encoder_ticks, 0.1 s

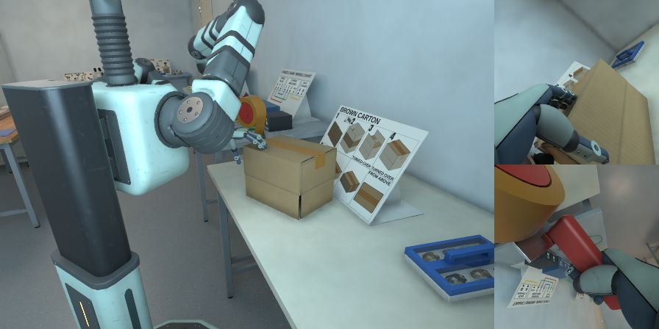R joints 136 1 67 98 57 18 -135, 576 44 1138, 97 -23 -5, 12 64 -76, 0, tips 30 55 85, 16 28 67, 5 27 63, -8 26 62. L joints 109 19 50 124 -16 26 -82, 388 -121 950, 18 -50 -85, -30 79 -53, 81, tips 13 10 103, 18 -87 104, 3 -90 105, -11 -90 102. Torso joints 705. Base. Camera -372 -603 1282, 77 51 -38, 53 -85 -5
3592,2055,2816,3158,2697,2252,509,0,30,55,85,16,28,67,5,27,63,-8,26,62,3287,2269,2613,3458,1870,2348,1119,81,13,10,103,18,-87,104,3,-90,105,-11,-90,102,705,0,0,2048

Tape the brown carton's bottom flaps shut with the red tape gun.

3595,2056,2816,3156,2703,2238,495,0,27,62,79,16,36,42,5,42,53,-9,36,38,3290,2261,2610,3454,1890,2347,1134,71,13,10,104,17,-74,107,3,-86,106,-11,-91,102,705,0,0,2048
